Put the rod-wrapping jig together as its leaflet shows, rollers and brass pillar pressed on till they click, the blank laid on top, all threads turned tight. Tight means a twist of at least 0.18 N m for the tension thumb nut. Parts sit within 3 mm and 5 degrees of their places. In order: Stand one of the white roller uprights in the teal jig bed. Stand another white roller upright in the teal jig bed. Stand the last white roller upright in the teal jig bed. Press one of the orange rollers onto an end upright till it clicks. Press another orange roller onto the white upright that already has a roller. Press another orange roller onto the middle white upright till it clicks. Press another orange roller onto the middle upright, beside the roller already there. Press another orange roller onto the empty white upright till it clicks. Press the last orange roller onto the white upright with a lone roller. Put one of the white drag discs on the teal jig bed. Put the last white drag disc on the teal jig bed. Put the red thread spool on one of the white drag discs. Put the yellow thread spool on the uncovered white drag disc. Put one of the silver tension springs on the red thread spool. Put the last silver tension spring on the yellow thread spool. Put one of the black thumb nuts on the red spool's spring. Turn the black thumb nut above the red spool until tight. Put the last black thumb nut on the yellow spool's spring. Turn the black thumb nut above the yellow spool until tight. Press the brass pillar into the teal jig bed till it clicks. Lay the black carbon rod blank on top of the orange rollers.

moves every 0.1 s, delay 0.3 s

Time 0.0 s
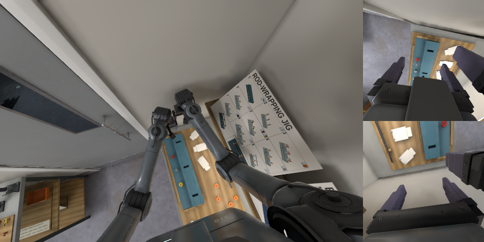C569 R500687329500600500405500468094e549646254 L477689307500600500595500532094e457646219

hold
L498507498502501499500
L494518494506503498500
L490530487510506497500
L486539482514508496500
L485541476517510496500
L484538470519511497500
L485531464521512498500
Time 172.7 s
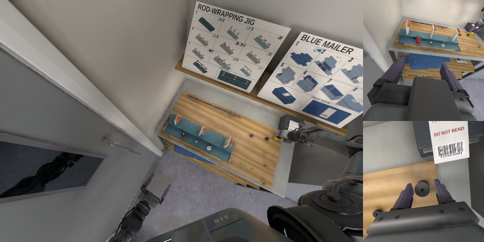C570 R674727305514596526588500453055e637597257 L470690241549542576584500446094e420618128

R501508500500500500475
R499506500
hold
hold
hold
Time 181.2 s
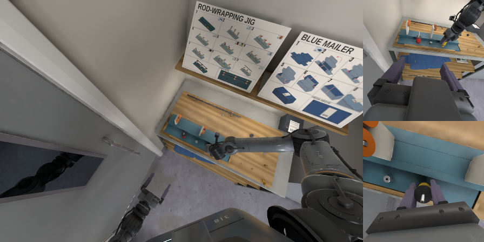C570 R547728290502596529600500495036e614618271 L470690241549542576584500446094e420618128

R500501500500500500512
hold
hold
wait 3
R500494500
R500484500
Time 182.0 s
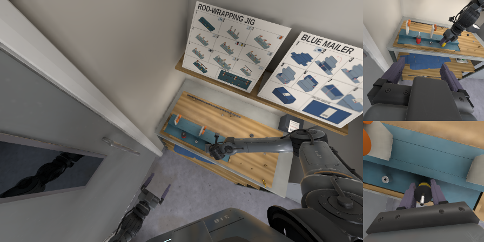C570 R547730290502596529600500495044e613618271 L470690241549542576584500446094e420618128

R500475501
R500470501
R500468499500500500482
R500469498e507489502
R505474492499504500500e507491500
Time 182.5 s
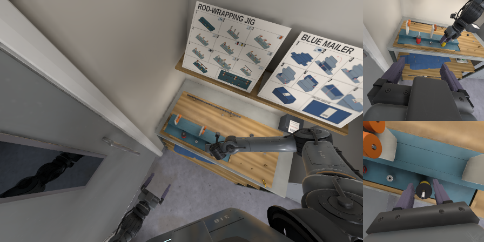C570 R547725290501596529600500495048e616616271 L470690241549542576584500446094e420618128

R513482484499509500500
R528490479499513500500
R544493482499515500500
R555495487498516500500
R559497490498515500500
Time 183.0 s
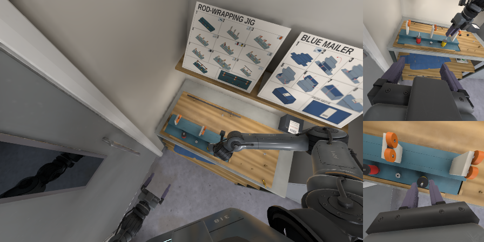C570 R550709286503596528599500488030e621611270 L470690242549542576584500446094e420618128

R560499493499514500500
R560500495500514500500
R560501497500514500500
R560503498500514500500
R559505500500513500500
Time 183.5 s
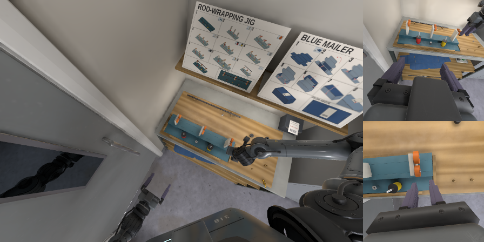C570 R578706278511596524592500460030e637593259 L470690241549542576584500446094e420618128

R560506500500513500500
R560508500500514499500
R559511500501514499500
R557515501501514499500
R554519502501515499500
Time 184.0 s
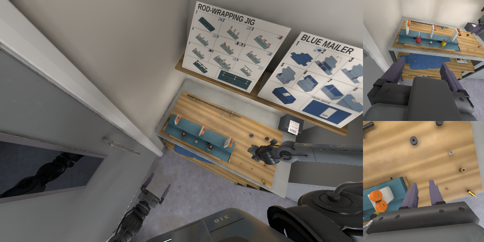C570 R612708277516597520578500438030e644576252 L470690241549542576584500446094e420618128

R543522501501514499500
R527523500501511499500
R514518500501507499500
R505508500
hold
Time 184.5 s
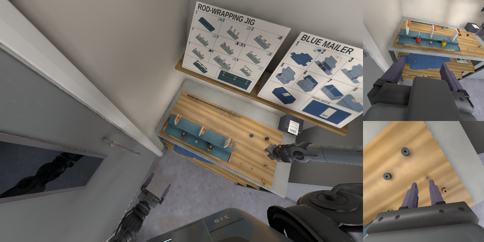C570 R642717276523596517558500419030e644577252 L470690241549542576584500446094e420618128

hold
hold
hold
R499511501
R499522501
R498524500
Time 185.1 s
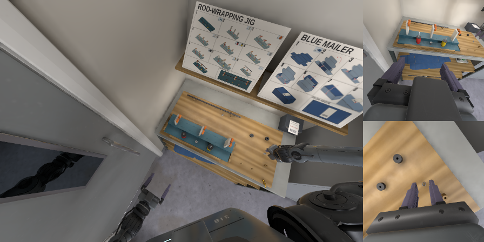C570 R646722276525596516553500415030e643581252 L470690241549542576584500446094e420618128

R500519500
R501515500
R500512499500500500479e495510504
R500506499
hold
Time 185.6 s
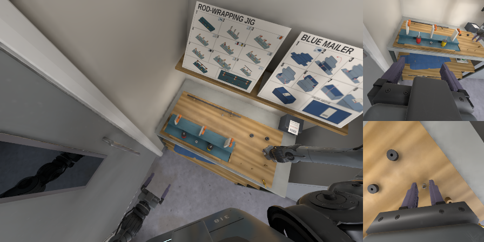C570 R645732277525596516553500415030e641590253 L470690241549542576584500446094e420618128

hold
R500500500
hold
R500498500
R500488500500500500497
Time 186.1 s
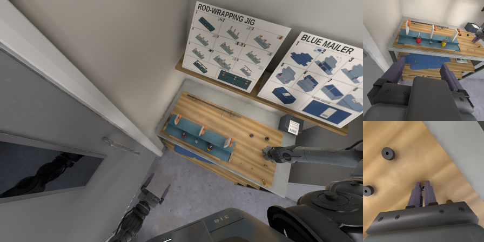C570 R645735276525596516553500415011e639593254 L470690241549542576584500446094e420618128

R498477501499498500500
R489465503498493501500
R478458505498487502500
R465460507498484502500
R453465509497483501500
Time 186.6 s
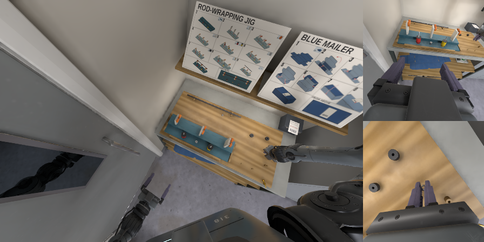C570 R644727277524596516555499417011e641588254 L470690241549542576584500446094e420618128

R445471511498482501500
R442476512498482502500
R442481511498483502500
R441483512499483501500
R439486512499484501500
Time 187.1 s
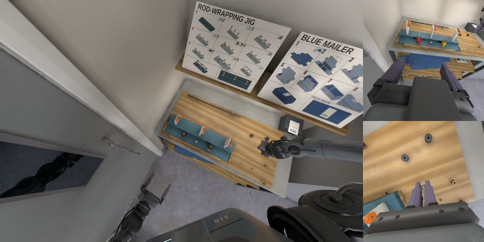C570 R621707282516597518578498438011e645573252 L470690241549542576584500446094e420618128

R440488512499484501500
R440490512499484501500
R439491512500484501500
R438493512500484501500e475532528
R439494512500483501500e470532529
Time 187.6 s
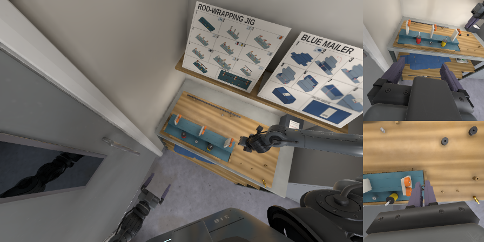C570 R591700289509598520593499463011e641581257 L470690241549542577584500446094e420618128

R439496513500483501500e466533528
R439498512501484501500e460531528
R439499512501484500500e457528528
R439501512501483500500
R439504512502482501500
